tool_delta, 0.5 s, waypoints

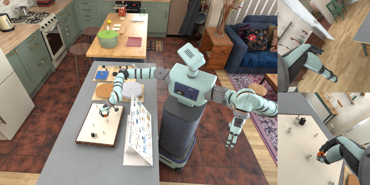R -246 994 824, 0 100 0, -100 0 -9, 15, tips 13 25 105, 20 52 106, 5 55 105. L 433 698 447, 0 100 0, 37 0 93, 81, tips 13 10 103, 18 -89 104, 3 -90 105. Base. Camera 1089, 1 68 74, 100 -1 0

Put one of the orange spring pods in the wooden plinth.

R511494501500500502485t500505499i500498499m500497499 L500500500 B500500499
